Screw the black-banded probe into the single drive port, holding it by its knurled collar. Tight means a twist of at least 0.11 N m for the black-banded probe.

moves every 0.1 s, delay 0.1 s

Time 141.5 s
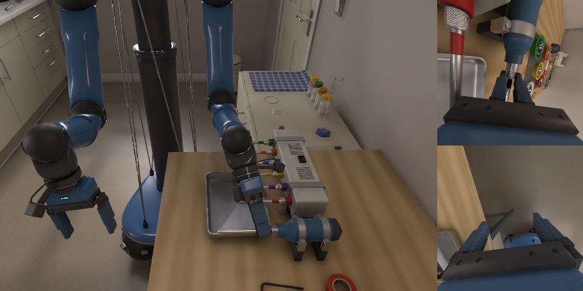C539 R429644350518597482402518498094e405620433 L529649354529565430503426433019e504630472

hold
hold
L500500500503500500500
L500501500512500500493
L500501500519500501500
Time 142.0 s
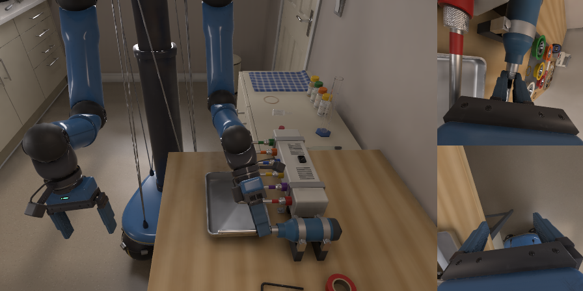C539 R429644350518597482402518498094e405620433 L529649354529568432503429430017e504629471

L500501500521500501500
L500501501521500500500
L500501501521500500500
L500500501522500501500
L500500501522500501500
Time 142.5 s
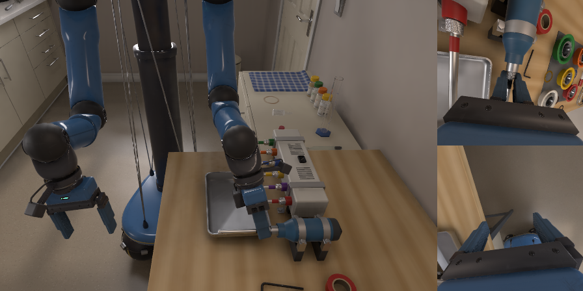C539 R429644350518597482402518498094e405620433 L529650354528589465504463407017e505617454

L500499501520501501500
L500499500518501501500
L500499500516500501500
L500498500512500500500
hold
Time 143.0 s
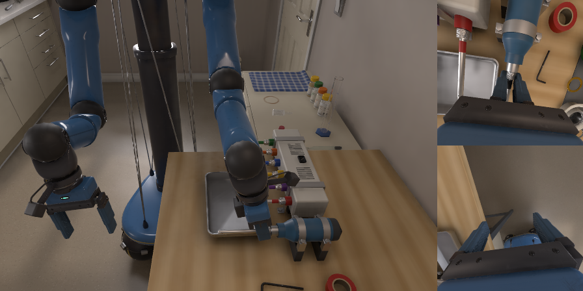C539 R429644350518597482402518498094e405620433 L529650355526597499505498400017e506595436

hold
hold
L500498499500500500510
hold
hold
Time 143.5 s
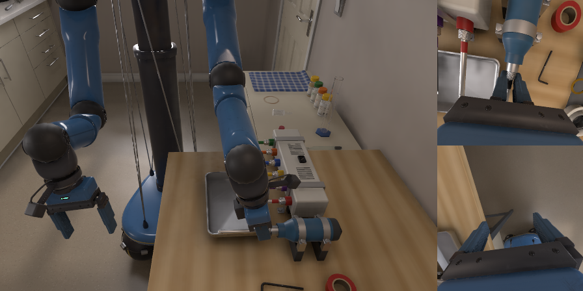C539 R429644350518597482402518498094e405620433 L529650355526597502505501400017e506589434

hold
hold
hold
L500500500498500500500
L500500499493500500500
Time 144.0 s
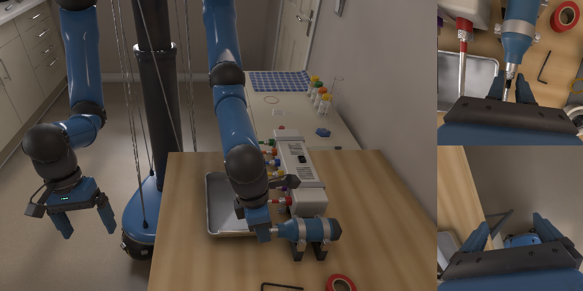C539 R429644350518597482402518498094e405620433 L529650355526597501504500400027e506589433

L500501500487500499500
L499501500484500499500
L499500500483500499500
L500500499478500499500
L500501498470500499500
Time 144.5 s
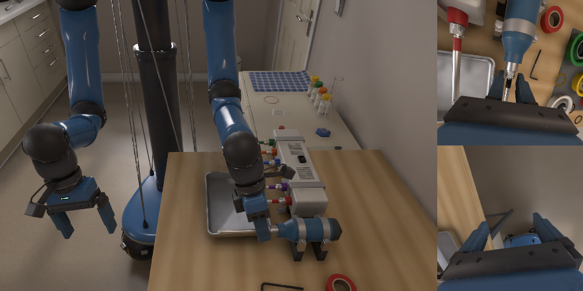C539 R429644350518597482402518498094e405620433 L529650354527593475504473404027e505607445

L500500498466500498500
L501498498465500498500
L500497499473501499500
hold
L500500500497500500500
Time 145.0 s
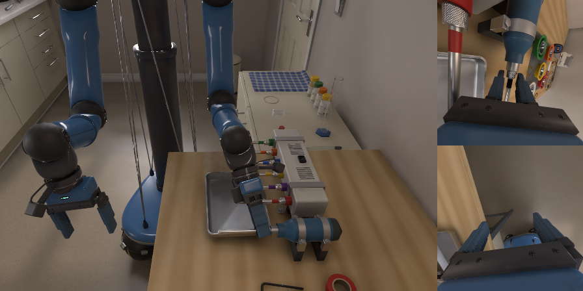C539 R429644350518597482402518497094e405620433 L529649353529566431503427432027e504629470

hold
hold
hold
L500499500500500500492
hold
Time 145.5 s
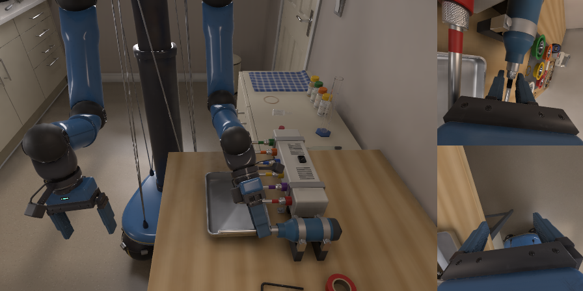C539 R429644350518597482402518498094e405620433 L529649353529565430503426432027e504629472

L500500500
L500500500500500500492
hold
hold
L500500500502500500500
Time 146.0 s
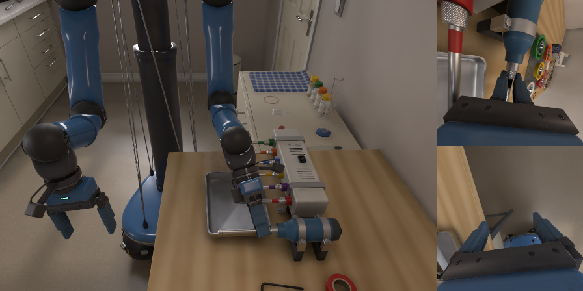C539 R429644350518597482402518498094e405620433 L529649353529566430503427432017e504629471

L500500501510500500493
L500501501517500500500
L500501501521500500500
L500501501522500501500
L500501502521500501500
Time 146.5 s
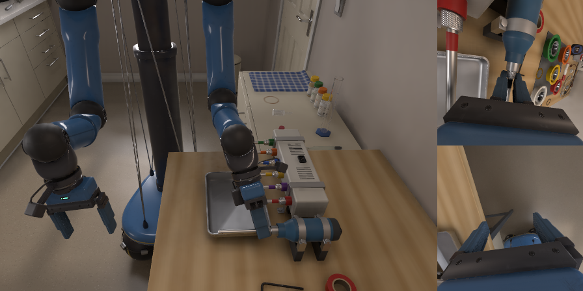C539 R429644350518597482402518498094e405620433 L529650354529582450504447415017e504623462

L500500502521500501500
L500500502521500501500
L500499502521501501500
L500499501519501501500
L500499501517500500500
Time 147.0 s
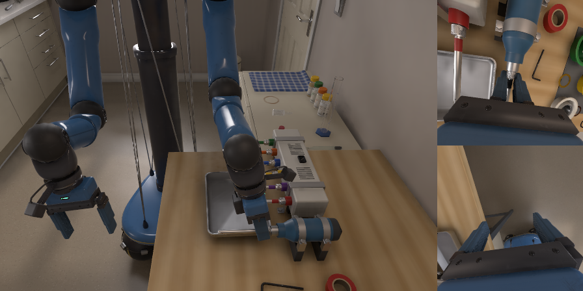C539 R429644350518597482402518498094e405620433 L529650355526596487504486401017e506605443

L500498501512500500500
hold
hold
hold
L500498500500500500523
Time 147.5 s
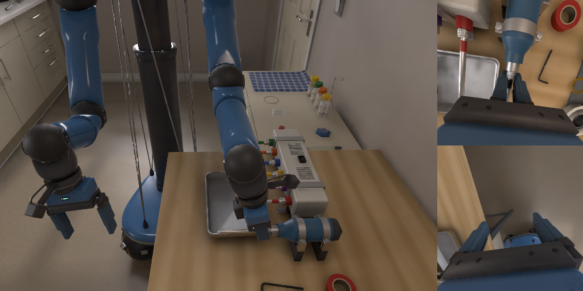C539 R429644350518597482402518498094e405620433 L529650355526597501504500400017e506591434

hold
hold
hold
hold
hold
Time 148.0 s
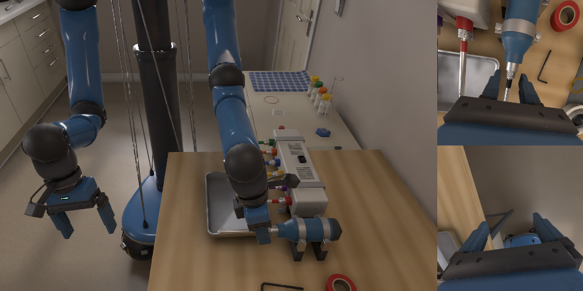C539 R429644350518597482402518498094e405620433 L529650355526597501504500400040e506590434

hold
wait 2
L498489499495500499500
L496477498489500499500
L494473505487500500500
L492472512487500500500
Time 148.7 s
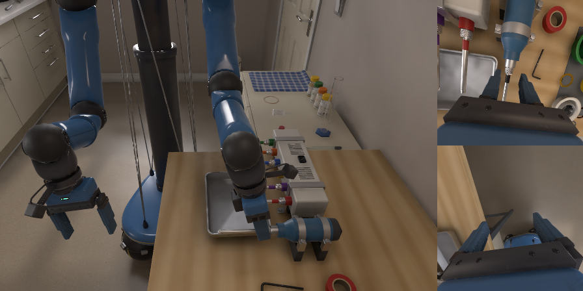C539 R429644350518597482402518498094e405620433 L528644354527596490504489401040e505597438

L491473516488500499500
L491472519488500499500
L491472520487500499500
L491475518489500499500
L493481514492500500500
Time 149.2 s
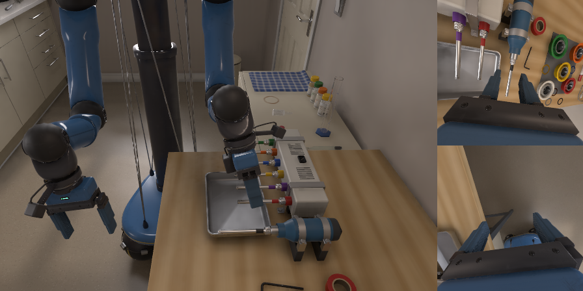C539 R429644350518597482402518498094e405620433 L523628364528590467504465406040e503614451

L496490508495500500500
hold
hold
hold
hold
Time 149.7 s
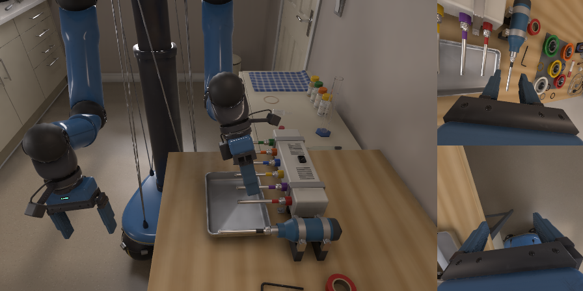C539 R429644350518597482402518498094e405620433 L521625367528588462504459409040e502618455

hold
L500499500
L500499499
hold
hold
hold
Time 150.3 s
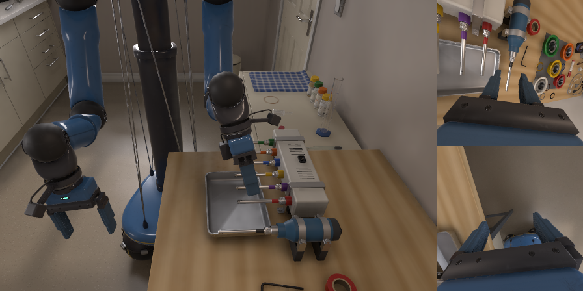C539 R429644350518597482402518498094e405620433 L521625366528588462504459409040e502618455

hold
hold
hold
hold
hold
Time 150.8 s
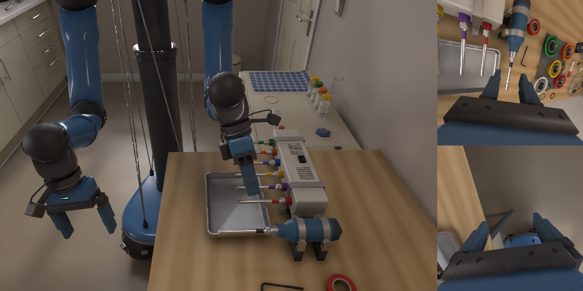C539 R429644350518597482402518498094e405620433 L521625366528588462504459409040e502618455

hold
hold
hold
hold
hold
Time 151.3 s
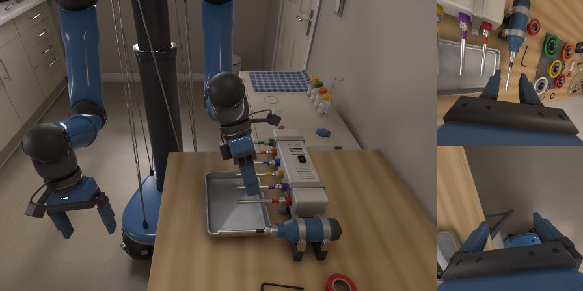C539 R429644350518597482402518498094e405620433 L521625366528588462504459409040e502618455

done
